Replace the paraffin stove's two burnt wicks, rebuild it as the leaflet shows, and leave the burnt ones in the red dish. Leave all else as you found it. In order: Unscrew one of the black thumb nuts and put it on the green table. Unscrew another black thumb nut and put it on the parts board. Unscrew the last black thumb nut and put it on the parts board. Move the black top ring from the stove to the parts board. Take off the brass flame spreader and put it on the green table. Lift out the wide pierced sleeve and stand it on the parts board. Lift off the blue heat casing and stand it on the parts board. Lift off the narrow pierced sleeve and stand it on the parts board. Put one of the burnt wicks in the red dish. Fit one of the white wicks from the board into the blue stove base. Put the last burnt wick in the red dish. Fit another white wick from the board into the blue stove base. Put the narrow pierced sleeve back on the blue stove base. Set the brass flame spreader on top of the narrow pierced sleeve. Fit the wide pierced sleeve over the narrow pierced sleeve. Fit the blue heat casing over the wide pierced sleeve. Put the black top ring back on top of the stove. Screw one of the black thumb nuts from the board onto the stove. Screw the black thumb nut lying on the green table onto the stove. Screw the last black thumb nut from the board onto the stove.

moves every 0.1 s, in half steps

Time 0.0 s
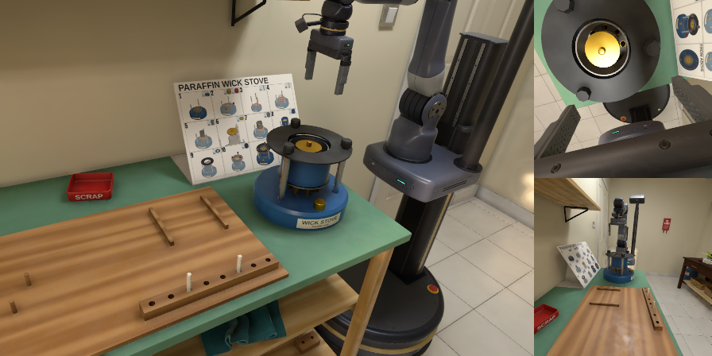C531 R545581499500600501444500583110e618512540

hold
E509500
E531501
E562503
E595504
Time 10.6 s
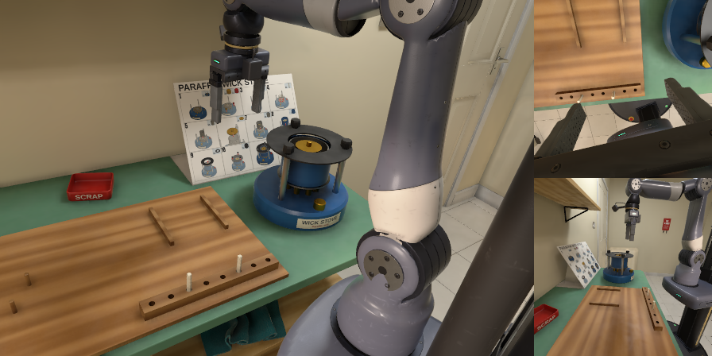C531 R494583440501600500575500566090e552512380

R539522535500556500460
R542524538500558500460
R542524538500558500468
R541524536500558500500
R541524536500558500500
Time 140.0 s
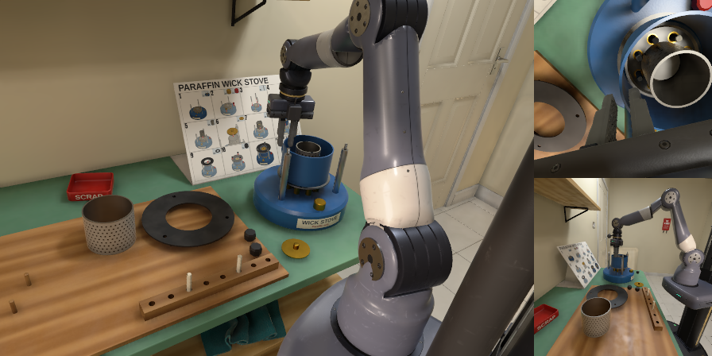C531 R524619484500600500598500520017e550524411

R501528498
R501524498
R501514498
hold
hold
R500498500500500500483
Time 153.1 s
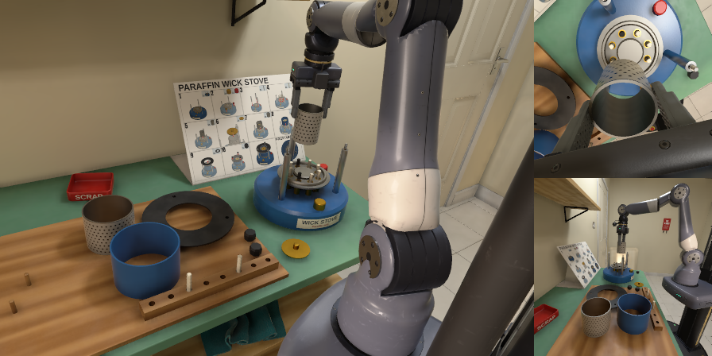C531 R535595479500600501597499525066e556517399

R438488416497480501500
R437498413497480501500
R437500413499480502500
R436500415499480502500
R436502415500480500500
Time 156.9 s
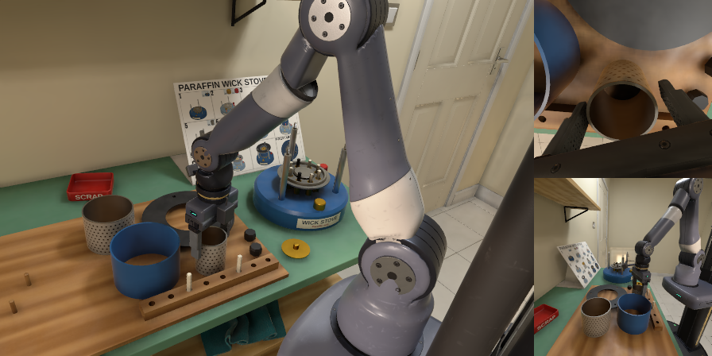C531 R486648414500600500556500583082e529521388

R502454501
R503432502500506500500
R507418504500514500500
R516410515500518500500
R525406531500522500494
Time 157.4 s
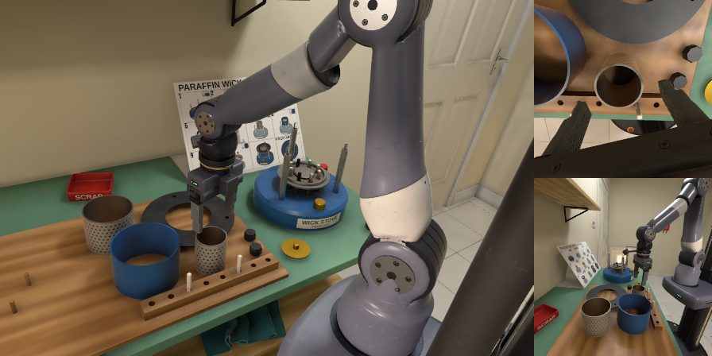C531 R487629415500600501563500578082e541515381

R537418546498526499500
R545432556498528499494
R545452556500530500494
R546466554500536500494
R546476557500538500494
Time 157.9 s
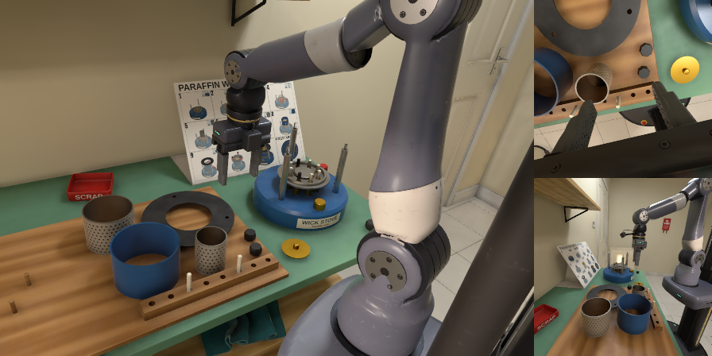C531 R498613429499600500582501557067e552512378

R547480562501536498494
R554484567501536498494
R558488572500536500494
R564492578500538500494
R564496581501536498494
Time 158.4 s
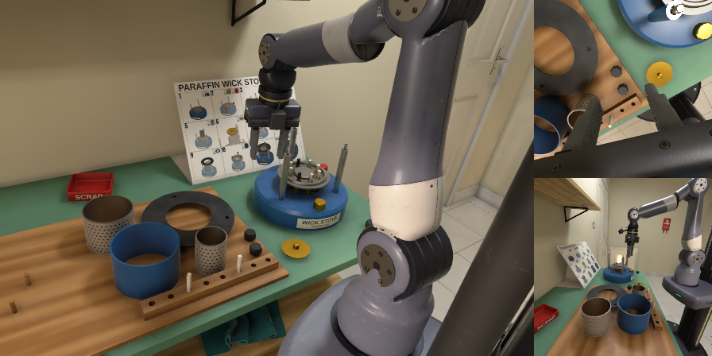C531 R513609448499600500597501524052e554513384

R566498585501536498494
R568500583501536498494
R566504582501536498494
R562512577500534500494
R550536562500532500494
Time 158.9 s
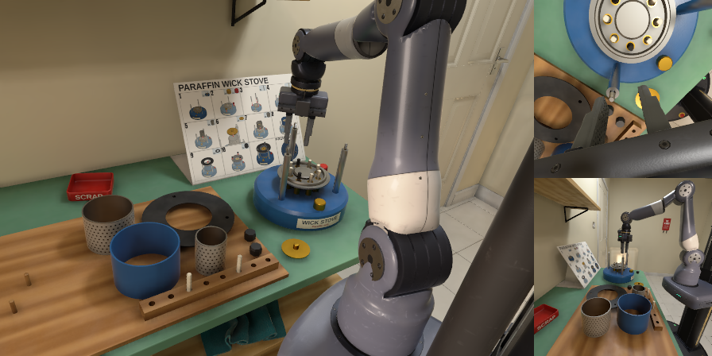C531 R531610471500600499599500490037e555517398

R535556545501526498494
R520556525503516499494
R509546508503510499494
R500524500501504498494
R498506499500502500495
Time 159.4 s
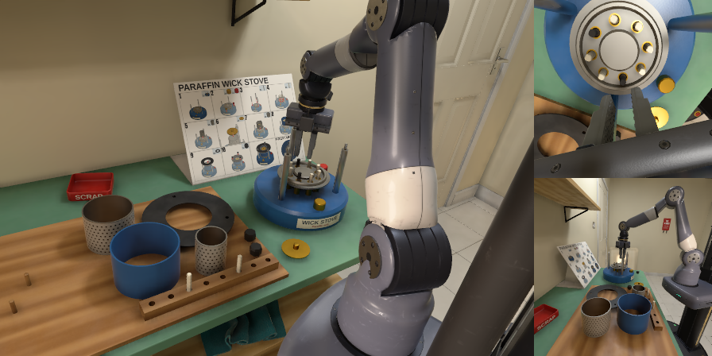C531 R537622478500600500597500475022e555521407

hold
hold
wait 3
R499500497
hold
hold
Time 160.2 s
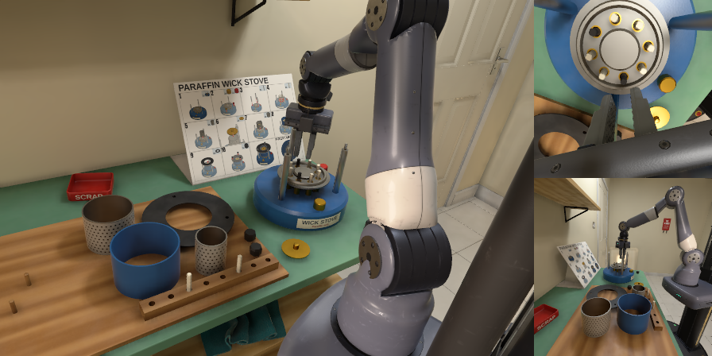C531 R536622477500600500597500475020e555521406

hold
R501514498
R503530499
R503542499
R502544501
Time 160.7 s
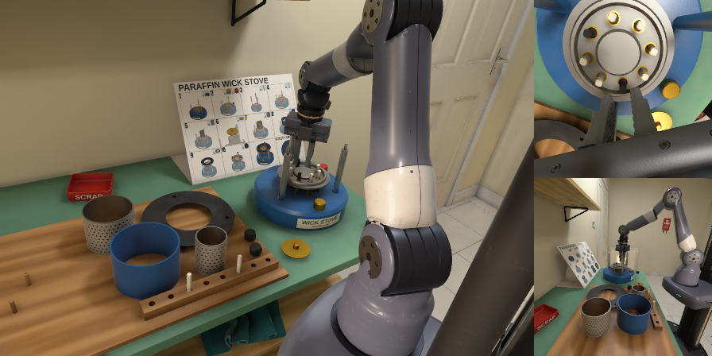C531 R537629477500600500597500475020e554522409

R500540500
R501534498
R501530498
R501524498
R501514498
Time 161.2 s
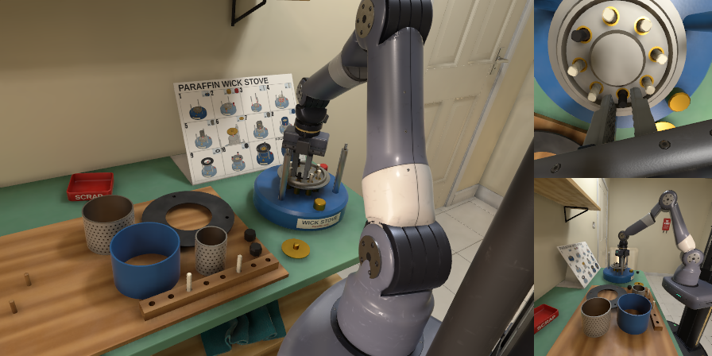C531 R537638477500600500597500475020e553525414

hold
hold
R500500500500500500495
hold
R501498498500500500495
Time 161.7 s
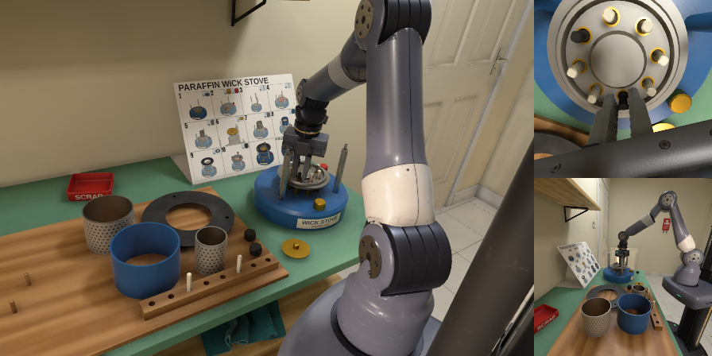C531 R537638477500600500597500475011e553525414

hold
R501498498500500500497
hold
hold
R500500500500500500497
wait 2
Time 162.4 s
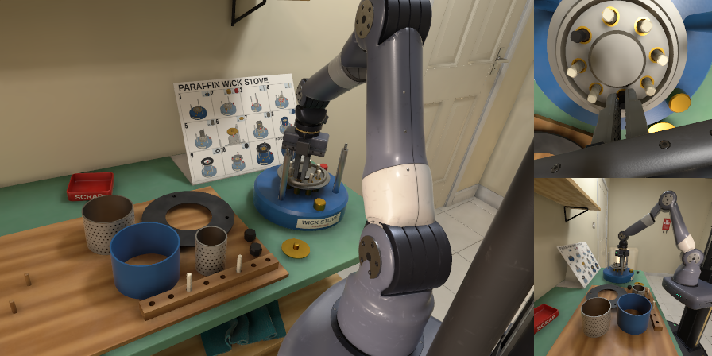C531 R537638477500600500597500475009e553525414

R501480498
R501460498
R501442498
R500434500500498500500
R500430500500496500500
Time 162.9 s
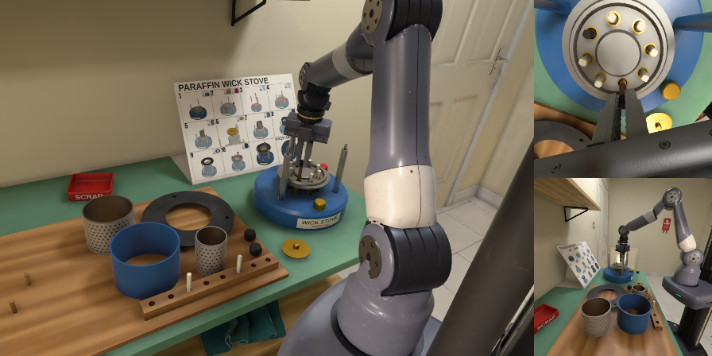C531 R537627477500600500597500475009e554522408

R499428497500492500500
R499414497500486500500
R495406497500478500500
R476416493503472502500
R452434490506470502500
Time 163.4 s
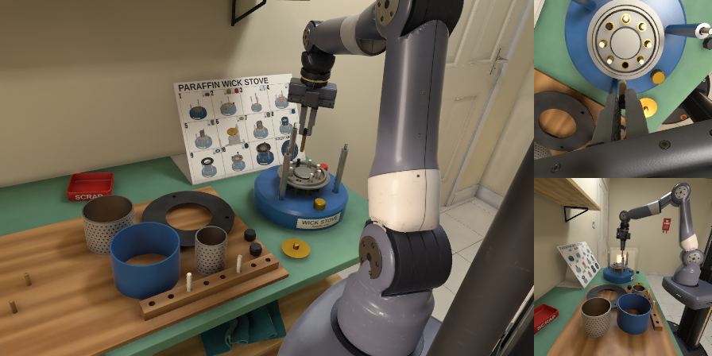C531 R534604477499600501600501492009e556517399

R428466486509472504500
R410496484514472507500
R404512482516474508500
R402518481514476507500
R402522481514476507500
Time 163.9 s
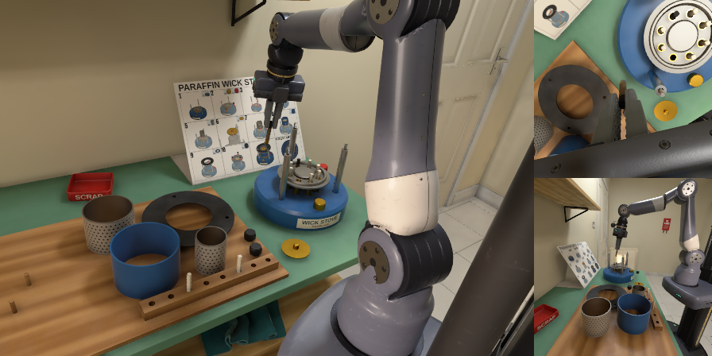C531 R510602472493599513598505518009e551516394

R402524481514476507500
R402522478514474507500
R401522480514474507500
R401522480514476507500
R401522480514476507500
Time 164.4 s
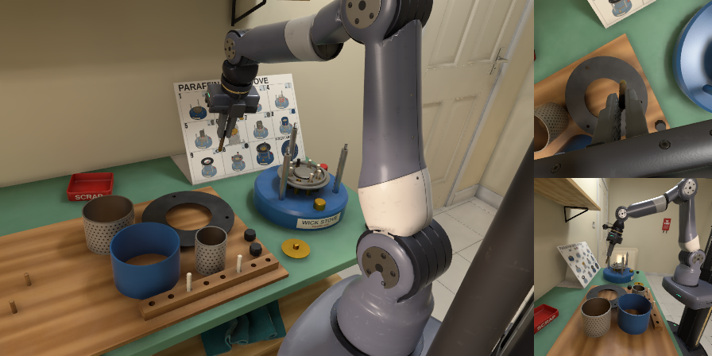C531 R482608467483596523591506542009e542518394

R402520481516474508500
R401520480515474510500
R402522481513476509500
R402526485514474507500
R401528490516472508500
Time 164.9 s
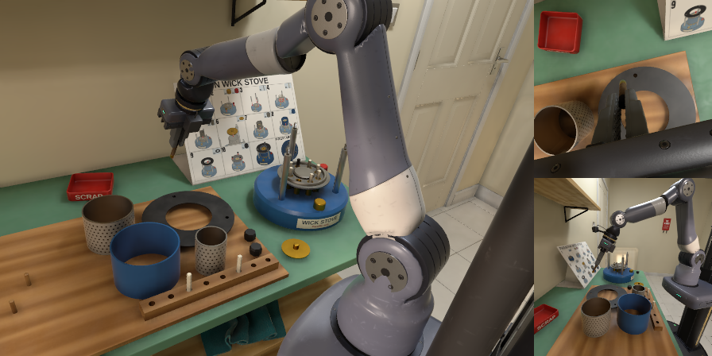C531 R455615462470590530577504563009e530523395

R403532494516474508500
R406538498515474510500
R407542503515474510500
R410546510512476510500
R415548513508480513500
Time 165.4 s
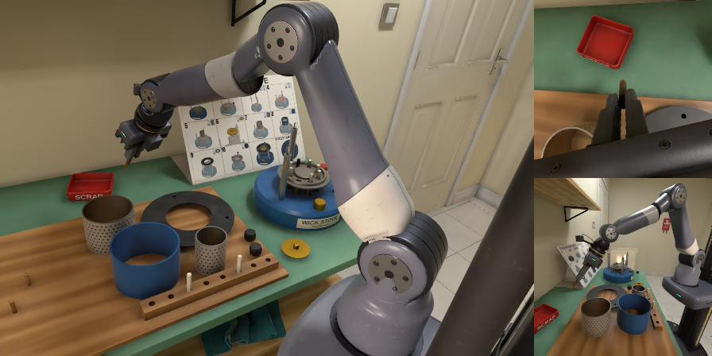C531 R428626462455583533559500581009e515534401

R422552520508482513500
R430552523508482513500
R448542521505486511500
R470528516503492507500
R487512508502496504500
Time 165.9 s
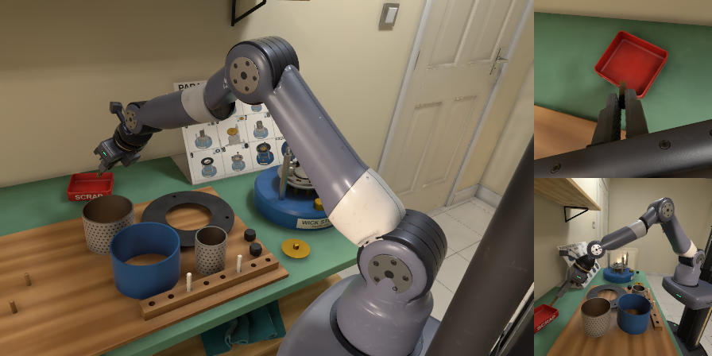C531 R411638466444577530548500588009e504548408

R498504503
hold
hold
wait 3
R504496501
hold
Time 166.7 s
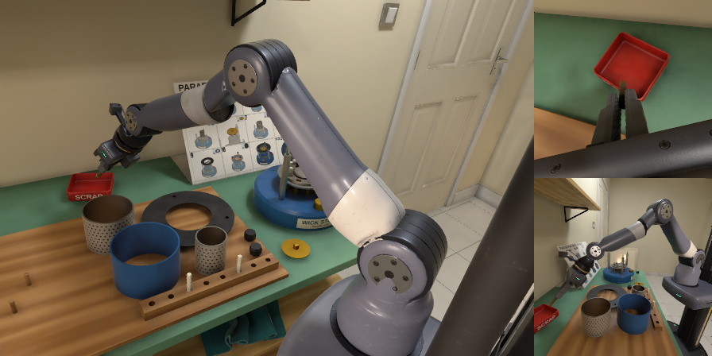C531 R411639467443576531547500588009e504549408

hold
hold
R487504508
R472508517
R457516522
R449518526
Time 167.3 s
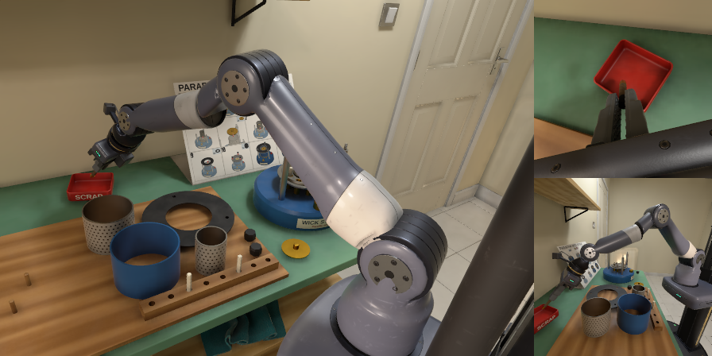C531 R405641470443577530547500588009e500556410

R453528524
R463534519
R474542514
R485542509
R493534503
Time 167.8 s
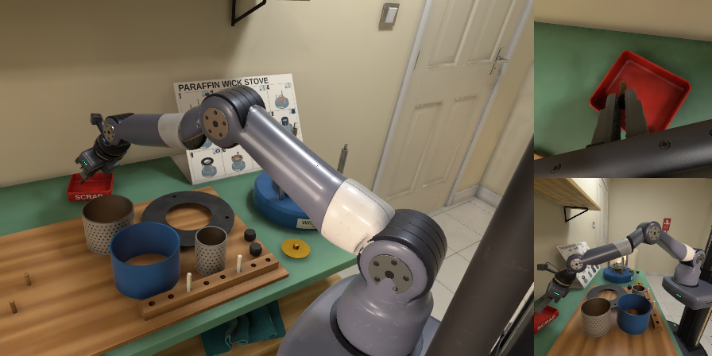C531 R395652475444577530547500588009e493573414

R499522502
R502512501
R502504501500500500513
hold
hold
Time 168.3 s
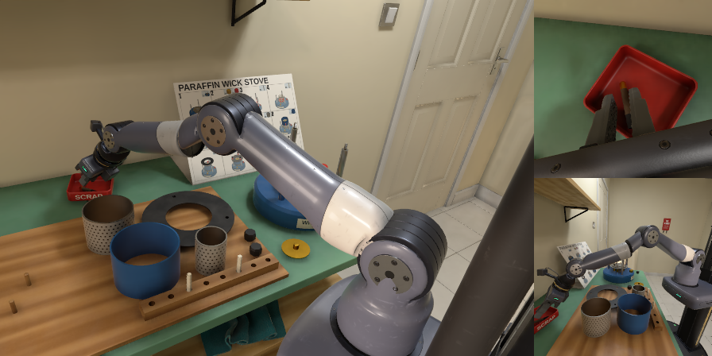C531 R394655475443577530547500588021e492575415

R503496499
hold
hold
hold
R511480495
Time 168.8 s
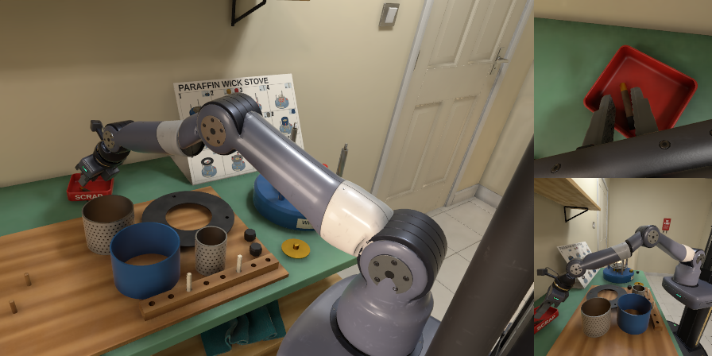C531 R395655475444577530547500588022e492575415

R521462490
R535452483496500495500
R552456472491502485500
R570462463487504477500
R584468457484504470500
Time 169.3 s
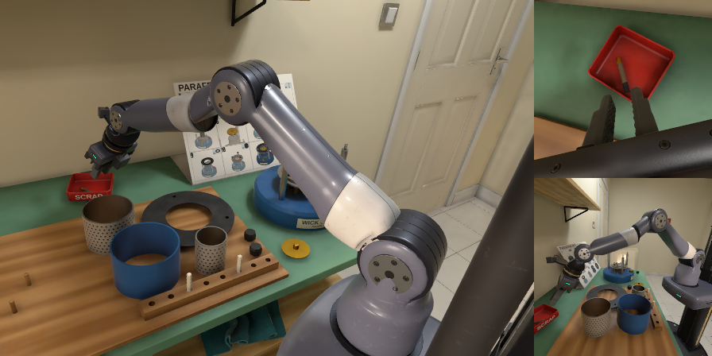C531 R408644468454585525549500587022e498559411

R589472453480504468500
R589474449480504468514
R590478447482504466500
R590480447482506469500
R591482445485508478500
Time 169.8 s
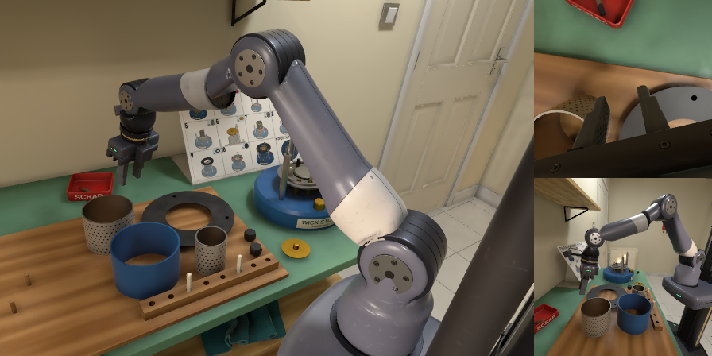C531 R432638454481597512553500585036e506544406

R592484444492508487500
R592488441496508492500
R591490438496508492500
R590494437494508494500
R590498437494510494500
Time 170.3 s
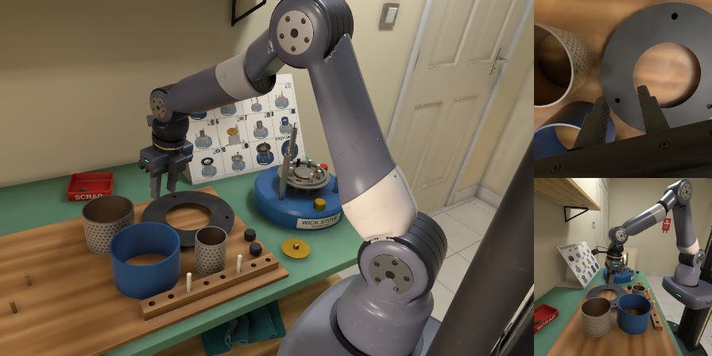C531 R457635437488599508559501580036e520528396

R591500435493510493500
R590500437493508493500
R590500437496508492500
R590500437496510492500
R591500435494510494500
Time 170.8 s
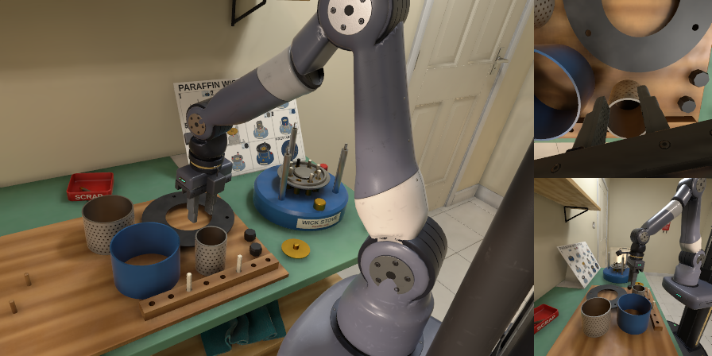C531 R481635420494600504567500575036e534518386

R588498436494508494500
R586498439494508494500
R581500443494508494500
R563500455496506495500
R541500470498504496500
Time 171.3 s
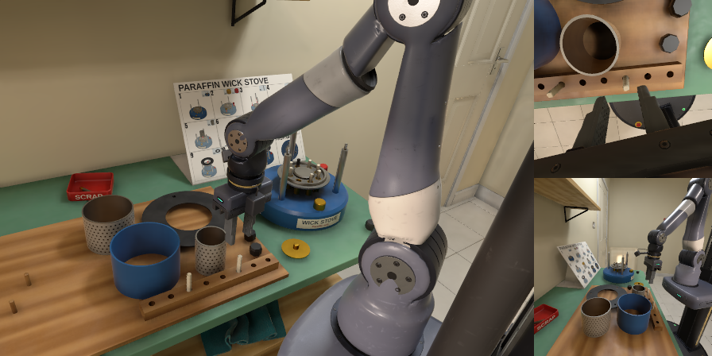C531 R502635405499600501571500570036e549512376

R522500485
R507500497498500499500
hold
hold
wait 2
R499500502
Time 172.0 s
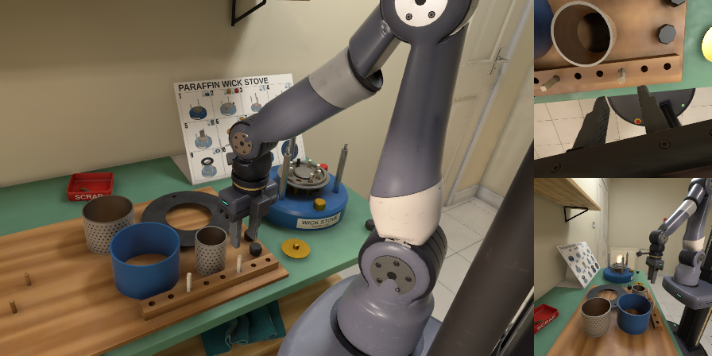C531 R503635404500600500572500570036e550512375

R497500501
hold
hold
hold
R501514503500500500495
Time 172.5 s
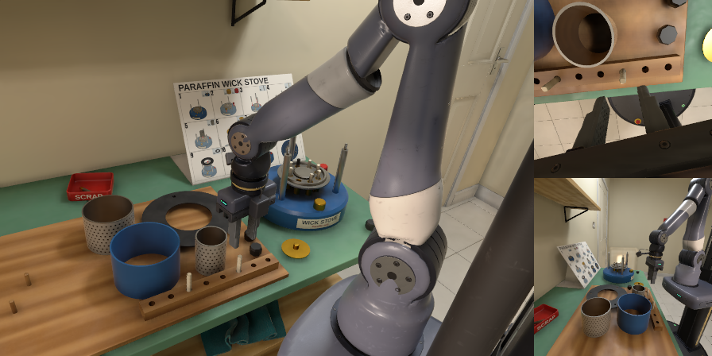C531 R503636404500600500572500570036e550512375

R499530504
R497540505500500500495
R497542505500500500495
R499540504500500500495
R501534503500500500496
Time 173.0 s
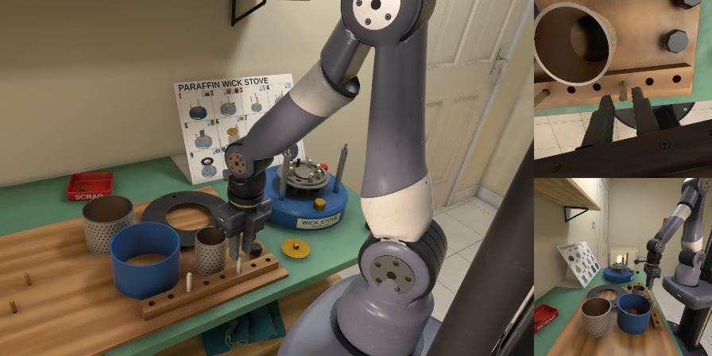C531 R502646405500600500572500570021e540515381

R500528500
R501524498
R503514499
R502504501
hold
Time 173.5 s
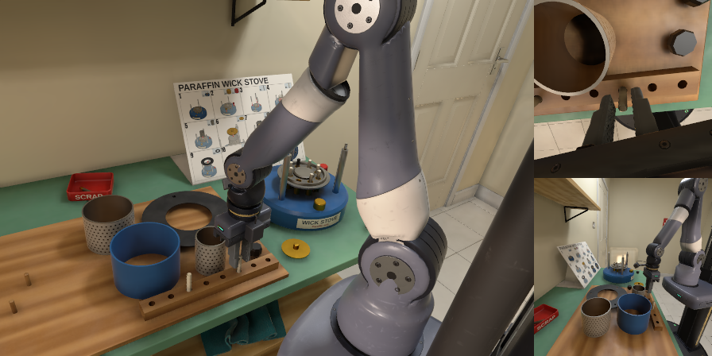C531 R502651405500600500572500570022e536517384

R500498500500500500495
hold
R502500501500500500495
R502500501500500500495
R502500501500500500496
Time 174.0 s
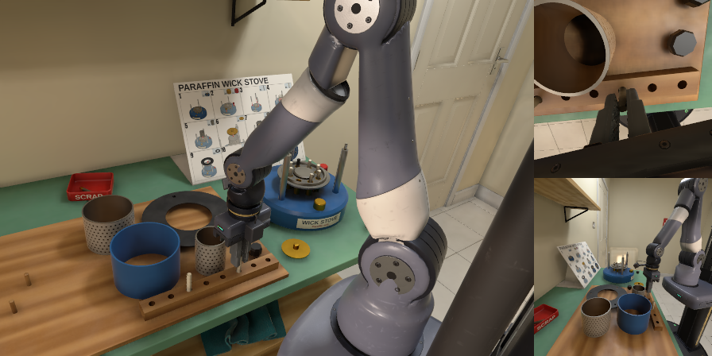C531 R502651405500600500572500570010e536517384

R500498500500500500497
R500498500500500500497
hold
R503500499
R503500499500500500497
hold
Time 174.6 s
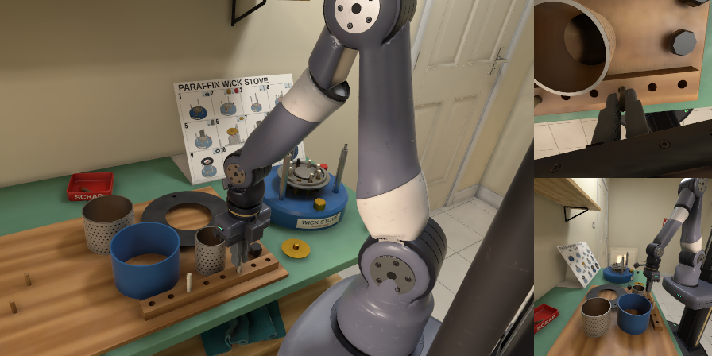C531 R502651405500600500572500570009e536517384

hold
R500480500
R500458500
R502438501499504502500
R503424502499508502500
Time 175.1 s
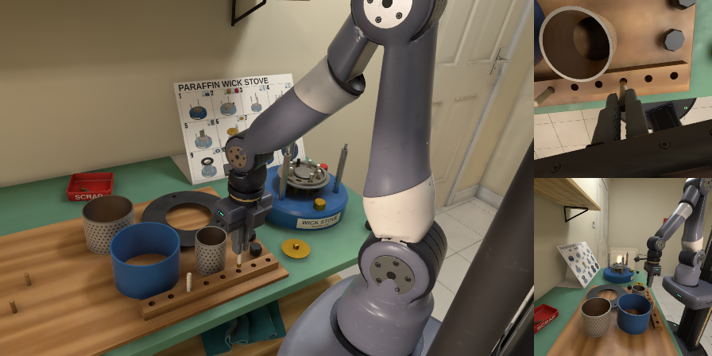C531 R502640405500600500573500568009e543514380

R506412506500512500500
R508402513500516500500
R512402522500518500500
R517404533500520500500
R524412547498520499500
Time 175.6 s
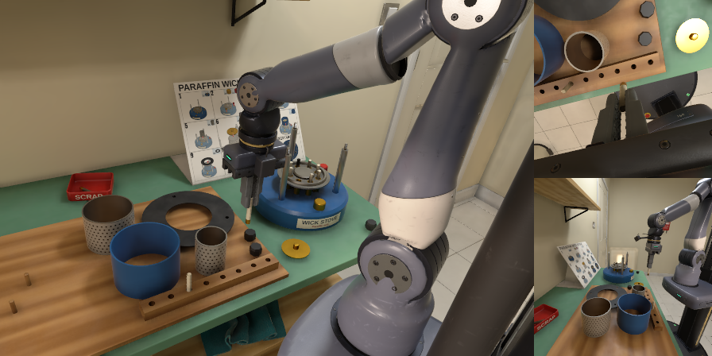C531 R505614411499600500583501556009e562511368

R529422558499522497500
R534432568501528498500
R537446575500532500500
R539458583500534500500
R541470590501534498500
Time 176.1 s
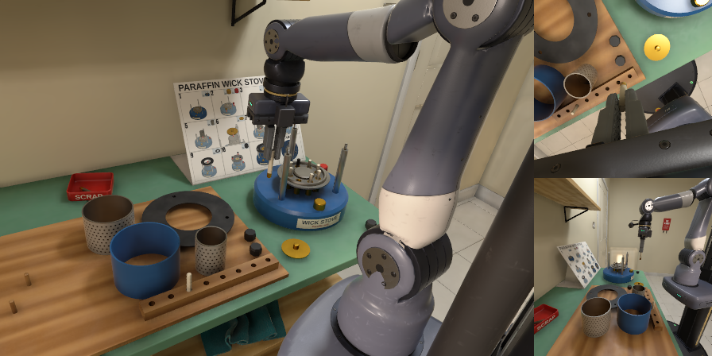C531 R514598431499600500595501530009e564510367

R545478592501532498500
R545486592501528498500
R547494596501528498500
R545500595501526498500
R545504592500526500500
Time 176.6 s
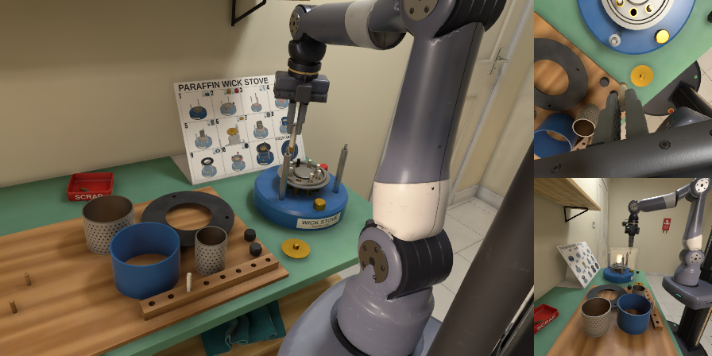C531 R527596457500600500600500503009e559512380

R543512591500528500500
R542530585501528498500
R536552576501528498500
R526574555503524499500
R517586533503518499500
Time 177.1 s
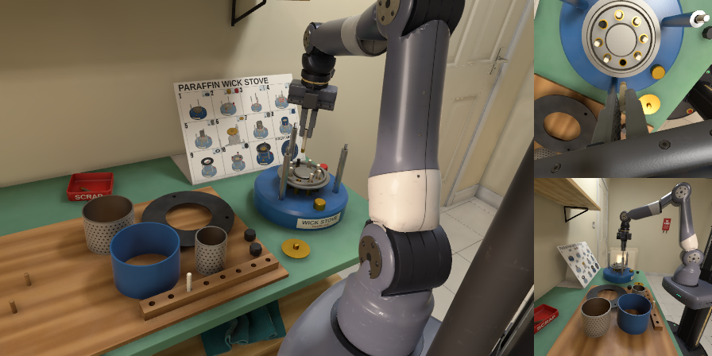C531 R536609476500600500598500479009e556517399

R507578514500510500500
R502566504500506500500
R500552500
R499538497
R499522497
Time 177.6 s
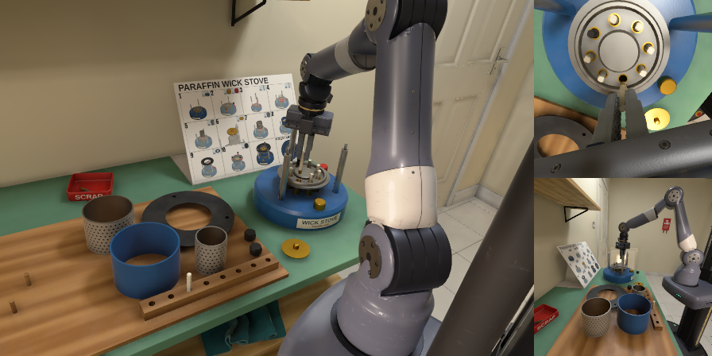C531 R537624477500600500597500475009e555521407

R501506498
hold
R500498500
hold
R500504500
R501508498
R501510498
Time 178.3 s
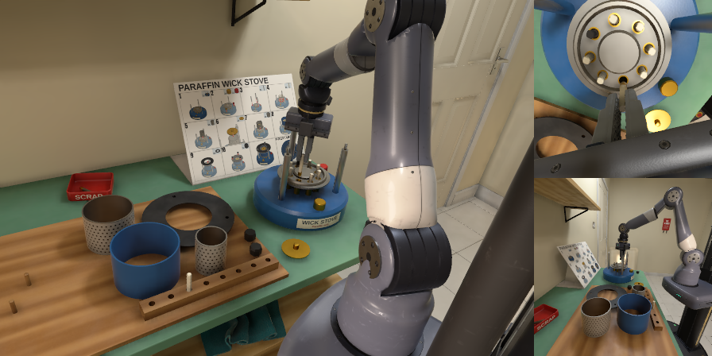C531 R537625478500600500597500475009e554521408

R498510499
R498512499
R501512498
R501510498
R500510500
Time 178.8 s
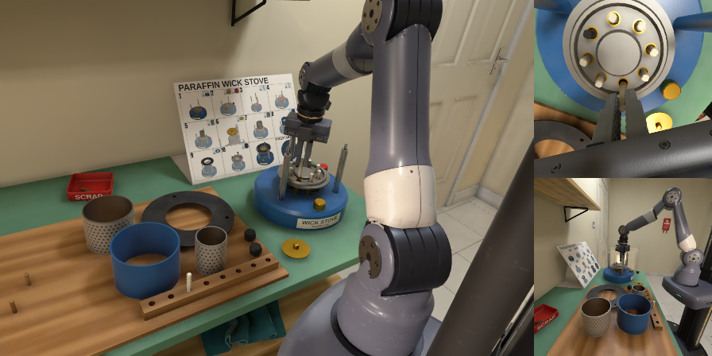C531 R537629477500600500597500475009e554522409

R500510500
R501510498
R501510498
R501510498
R501510498
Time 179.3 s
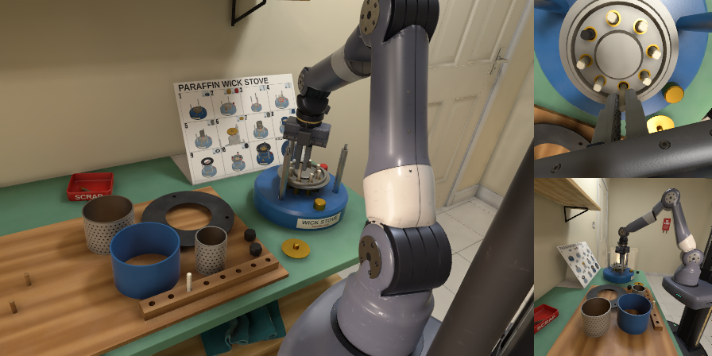C531 R537632477500600500597500475009e554523411

R501510498
R500510500
R500510500
R500510500
R501510498
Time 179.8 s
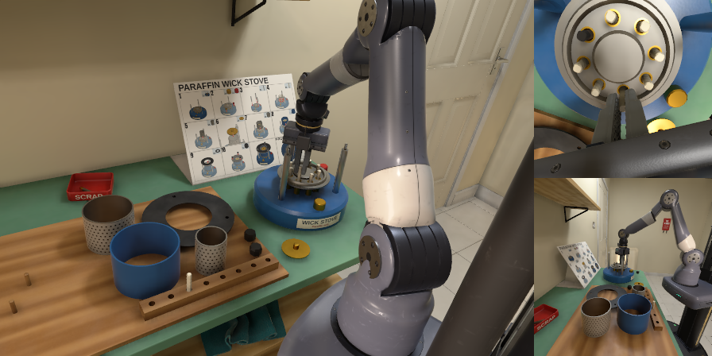C531 R537635478500600500597500475009e553524413

R501510498
R501510498
R500512500
R500512500
R500510500
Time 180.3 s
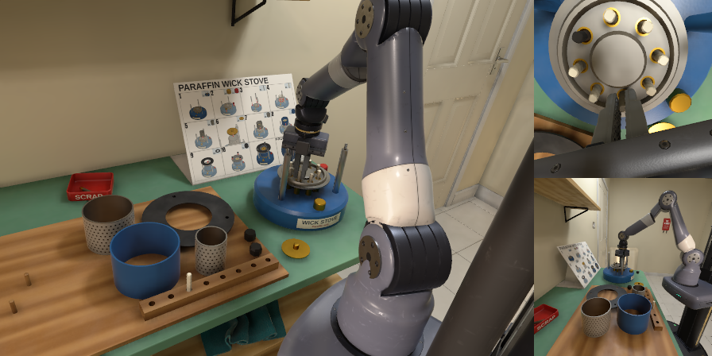C531 R537638478500600500597500475009e553525414

R501506498
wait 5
R499498497
hold
hold
R501500498500500500511
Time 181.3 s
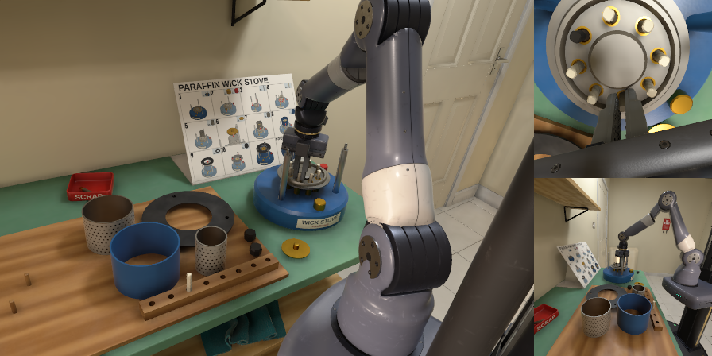C531 R537639477500600500597500475009e553525415

hold
hold
hold
R501494498
R501476498
